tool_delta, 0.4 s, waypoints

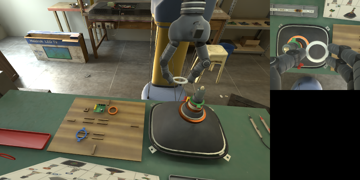R 149 290 355, -1 95 -30, -99 3 11, 43, tips 0 -30 176, 15 36 178, -15 34 178. Base. Camera 625, -1 70 71, 100 1 0

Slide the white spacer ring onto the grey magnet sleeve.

R498420508496489499485t500505499i500493499m500499500 B500500500
